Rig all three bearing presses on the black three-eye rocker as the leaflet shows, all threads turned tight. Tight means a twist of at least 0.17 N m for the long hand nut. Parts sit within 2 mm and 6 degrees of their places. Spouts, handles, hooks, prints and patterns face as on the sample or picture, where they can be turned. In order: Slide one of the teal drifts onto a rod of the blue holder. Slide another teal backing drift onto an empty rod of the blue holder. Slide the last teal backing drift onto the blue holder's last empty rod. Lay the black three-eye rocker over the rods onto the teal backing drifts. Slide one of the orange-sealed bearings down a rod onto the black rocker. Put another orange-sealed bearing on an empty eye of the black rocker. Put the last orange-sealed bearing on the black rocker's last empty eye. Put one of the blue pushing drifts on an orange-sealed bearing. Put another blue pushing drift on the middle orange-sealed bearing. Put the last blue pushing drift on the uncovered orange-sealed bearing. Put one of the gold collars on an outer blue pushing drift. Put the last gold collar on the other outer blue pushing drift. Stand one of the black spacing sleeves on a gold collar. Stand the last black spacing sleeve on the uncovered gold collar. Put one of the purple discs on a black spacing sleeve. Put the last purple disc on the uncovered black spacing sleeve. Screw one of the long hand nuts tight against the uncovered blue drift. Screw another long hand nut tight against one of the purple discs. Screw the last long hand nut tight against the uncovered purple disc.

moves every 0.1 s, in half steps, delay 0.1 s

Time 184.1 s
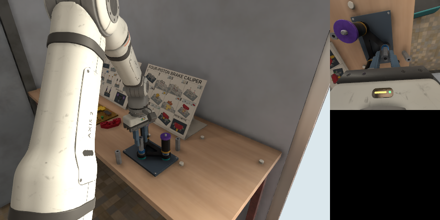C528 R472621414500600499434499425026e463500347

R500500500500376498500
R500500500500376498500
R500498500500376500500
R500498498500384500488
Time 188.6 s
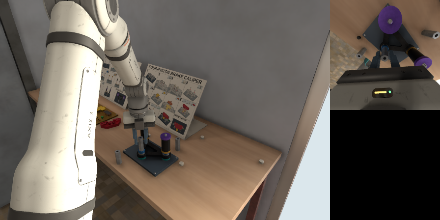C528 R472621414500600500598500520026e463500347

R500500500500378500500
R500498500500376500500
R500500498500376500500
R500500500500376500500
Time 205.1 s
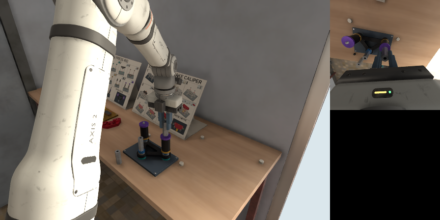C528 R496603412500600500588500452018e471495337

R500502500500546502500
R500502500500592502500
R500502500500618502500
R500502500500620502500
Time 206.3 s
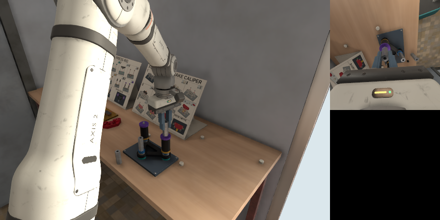C528 R496603412500600499414500448018e471495338

R502502498502620500500
R502502498502620500500
R502502498502620500500
R502502498502620500500
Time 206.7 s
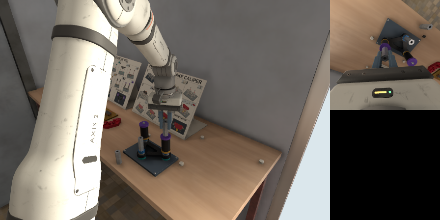C528 R496603412500600499404500529018e471495338

R500502498500620500500
R500502498500620500500
R500502498500620500500
R500502498500620500500
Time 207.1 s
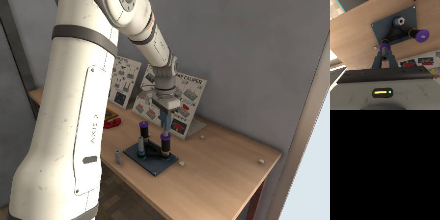C528 R496603412499600499458501591018e472495338

R500502498500620500500
R500502498500620500500
R500502498500620500500
R500502498500620500500
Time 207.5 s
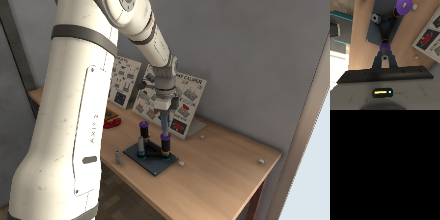C528 R496603412499600500539501592018e472495338

R500500498498620500500
R500500500498620500500
R500500500500620500500
R500500500500612500500
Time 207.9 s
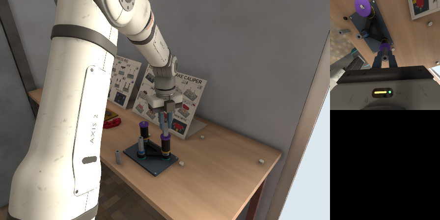C528 R496603412500600500595500531018e471495338

R500500500498572500500
R500500500500530500500
hold
hold
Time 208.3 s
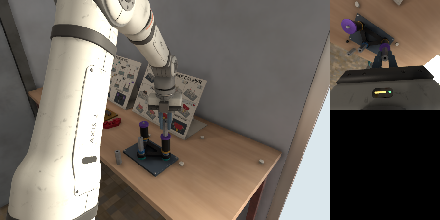C528 R496603412500600500599500489018e471495337

R500500500500500500510
R500500500500500500509
hold
hold
R500500500500492500500
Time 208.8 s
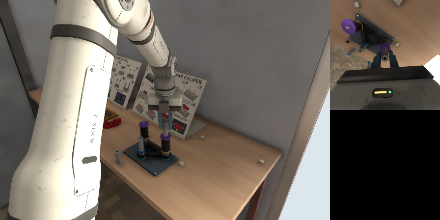C528 R496603412500600500599500489026e471495337

R500500500500450500500
R500500500500406500500
R500500500500382500500
R500500500500378500500
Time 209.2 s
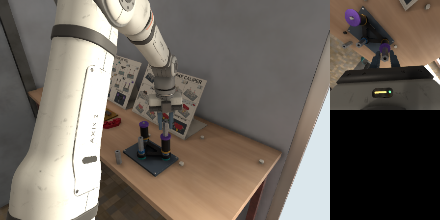C528 R496603412500600500598500521027e471495338

R500500500500376500500
R500500500500376500500
R500500498500376500500
R500500498500376500500
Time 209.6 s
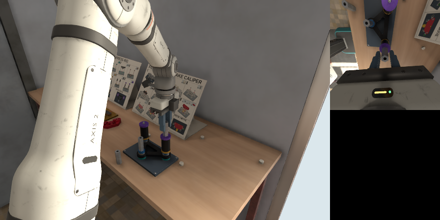C528 R496603412500600500547501588027e471495338

R500498500500376500500
R500498500500376500500
R500500500500376500500
R500500500500378500500
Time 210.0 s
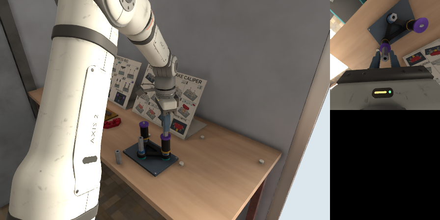C528 R496603412500600499462500593027e472495338

R500500500500378500500
R500500500500376500500
R500500500500376500500
R500500500500376500500
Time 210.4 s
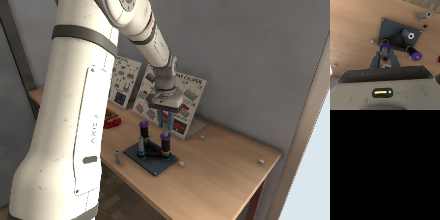C528 R496603412499600499405500531027e472495338

R500500500502376500500
R500500500502376500500
R500498500500376498500
R500498500500376498500
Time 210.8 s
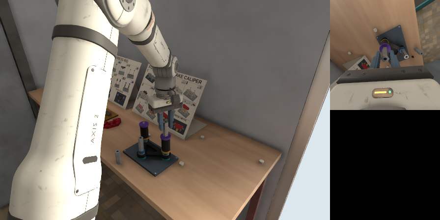C528 R496603412499600500415499447027e472495338

R498500500500376500500
R500500500500378500500
R500500500500378500500
R500500500500384500488
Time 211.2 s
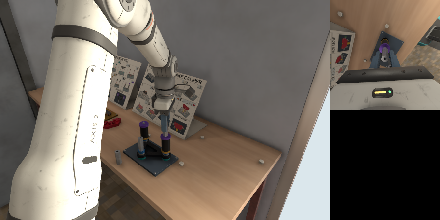C528 R496603412500600499486499401027e472495338

R500500500500424500500
hold
R500498500500494500500
R500498500500508500500
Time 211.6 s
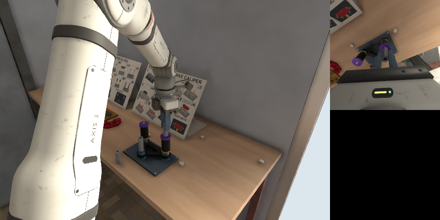C528 R496603412500600499540499408018e472495338

R500498500500548500500
R500498500500594500500
R500498500500618500500
R500498500500622500500
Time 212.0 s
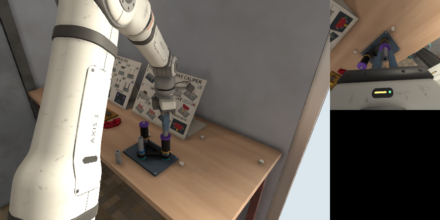C528 R496603412500600499509499400018e472495338

R500498500500624500500
R500498500500624500500
R500498500500624500500
R500498500500624500500
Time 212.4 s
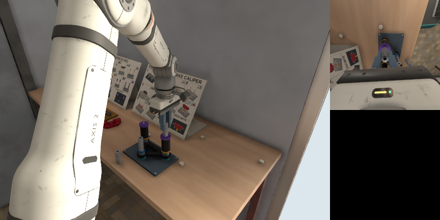C528 R496603412500600499430499429018e472495338

R500498500500624500500
R500498500500624500500
R500498500500624500500
R502498500500624500500
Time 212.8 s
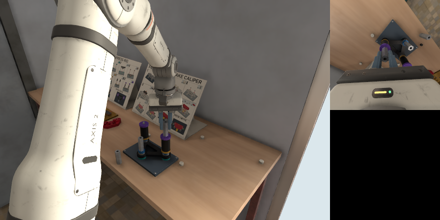C528 R496603412500600499400500508018e471495338

R502498500500624500500
R502498500500624500500
R502498500500624500500
R502498500500624500500
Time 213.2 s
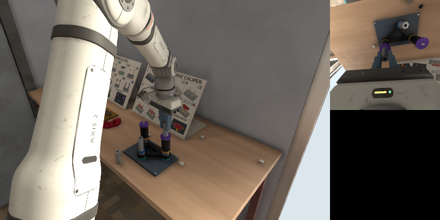C528 R496603412500600499442500582018e471495338

R502498498500624500500
R502498498500622500500
R500498498500622500500
R500498498500624500500
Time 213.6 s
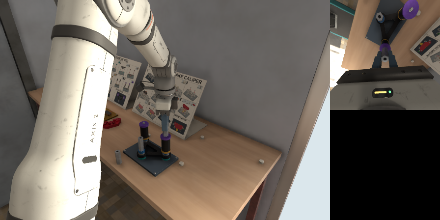C528 R496604412500600499525501597018e471495338

R500498498500624500500
R500498498500624500500
R500498498500624500500
R500498498500616500500
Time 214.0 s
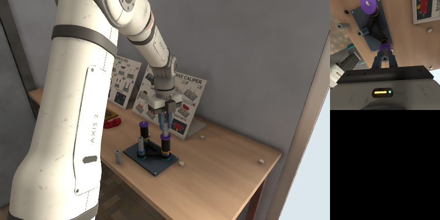C528 R496604412500600499590500543018e471495338

R500496498500576500500
hold
R500496498500506500500
hold
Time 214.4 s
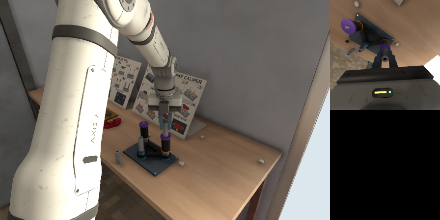C528 R496604412500600499599500489018e471495338

hold
R500496498500498500510
R500496498500498500508
hold
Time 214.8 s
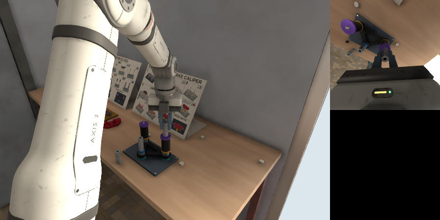C528 R496604412500600499599500489022e471495338

hold
R500502502500492500500
R500500500500452500500
R498500500500408500500
